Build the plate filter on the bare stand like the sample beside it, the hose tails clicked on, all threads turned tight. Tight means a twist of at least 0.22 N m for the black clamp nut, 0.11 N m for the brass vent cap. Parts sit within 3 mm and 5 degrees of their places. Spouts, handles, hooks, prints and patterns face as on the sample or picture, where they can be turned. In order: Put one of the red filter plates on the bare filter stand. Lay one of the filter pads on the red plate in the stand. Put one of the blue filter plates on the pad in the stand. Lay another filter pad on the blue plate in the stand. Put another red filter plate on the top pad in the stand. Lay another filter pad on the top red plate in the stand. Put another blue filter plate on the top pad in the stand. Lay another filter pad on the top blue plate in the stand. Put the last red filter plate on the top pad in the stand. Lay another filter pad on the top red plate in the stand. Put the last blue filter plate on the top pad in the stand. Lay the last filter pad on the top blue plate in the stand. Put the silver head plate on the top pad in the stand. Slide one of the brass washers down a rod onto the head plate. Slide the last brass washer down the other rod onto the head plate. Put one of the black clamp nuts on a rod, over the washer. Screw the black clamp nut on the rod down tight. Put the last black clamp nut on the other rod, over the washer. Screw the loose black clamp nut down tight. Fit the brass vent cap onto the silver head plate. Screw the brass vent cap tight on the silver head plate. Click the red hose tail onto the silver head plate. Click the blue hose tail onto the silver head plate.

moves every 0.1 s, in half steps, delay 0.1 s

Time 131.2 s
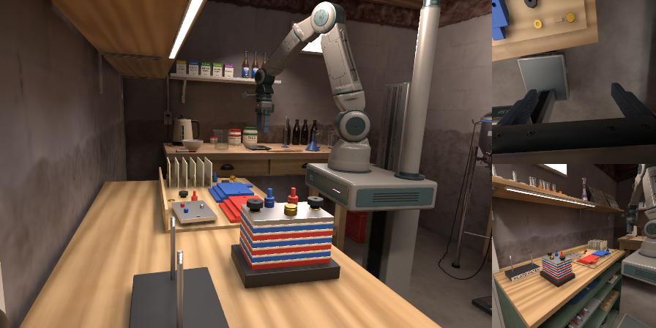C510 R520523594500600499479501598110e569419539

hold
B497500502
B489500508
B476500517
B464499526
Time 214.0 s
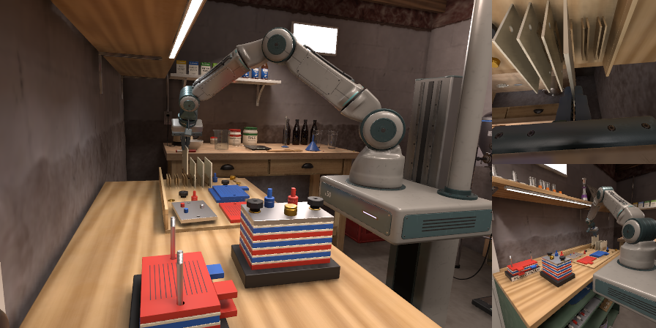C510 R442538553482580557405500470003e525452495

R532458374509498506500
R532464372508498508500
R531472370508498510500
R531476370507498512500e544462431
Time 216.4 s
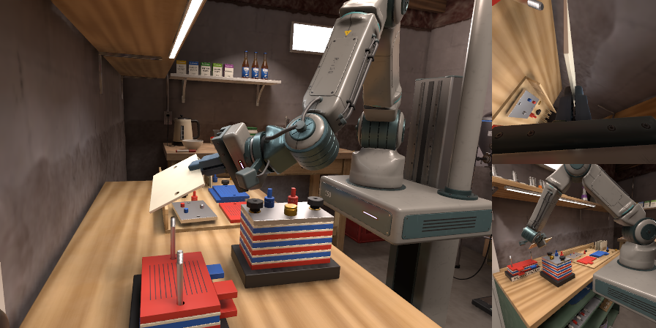C510 R478528390414528542460411476003e563444412

R527528375472490536500
R526530389473490534500
R520534419479492526500
R514536446487494517500
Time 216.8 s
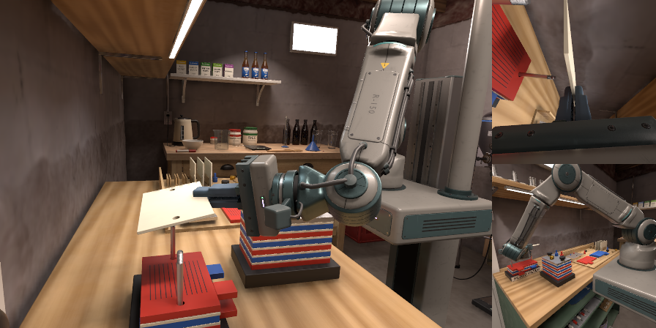C510 R484535364406511533487401494003e569463394

R506532475494498509500
R502526492
R500514500
R500506502
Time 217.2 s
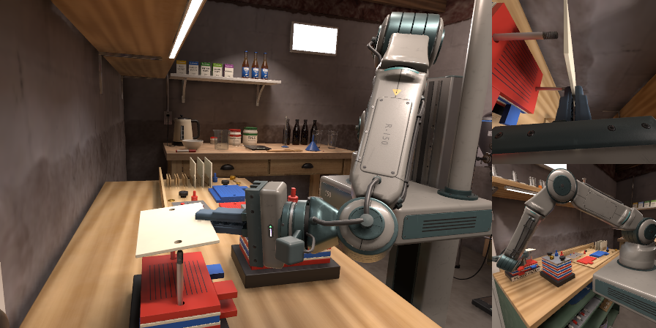C510 R485541360405508532491400497003e569469391

hold
hold
R500502502
R501504502500498500500
R501506502
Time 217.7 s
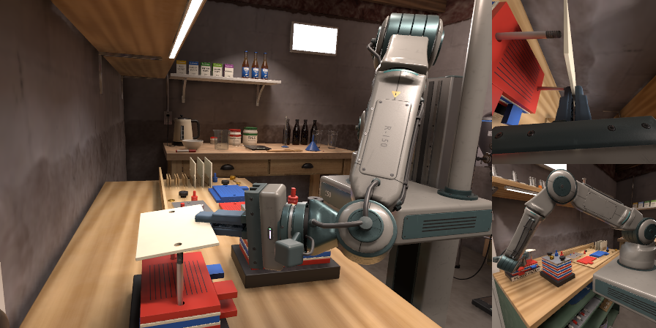C510 R485541361405508531490400497003e569470391

R502506500
R500510500
R500514500
R500518502
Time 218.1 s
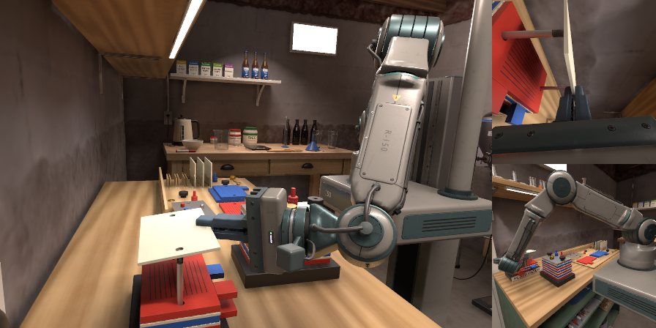C510 R485543361405508531491400497003e569470390

R500520502
R498518500e490514498
R498516500
hold
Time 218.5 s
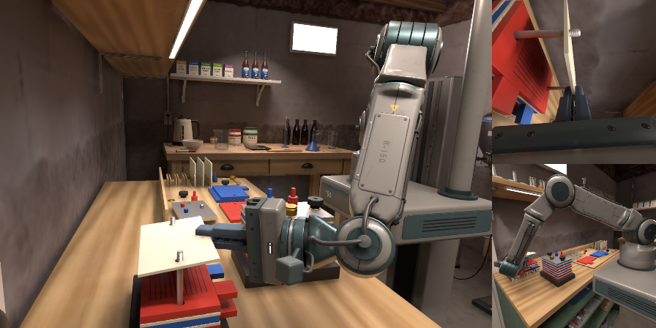C510 R485547361405508531491400497003e568473389

hold
hold
R500510500500500498500
R500520500501500496500
R500534502501500494500
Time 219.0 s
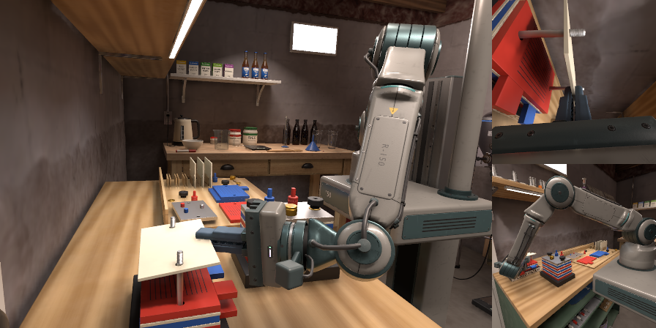C510 R485549361405509531490401497003e568475389

R500540502501500494500
R500536500501500494500
R500526500
R500514500
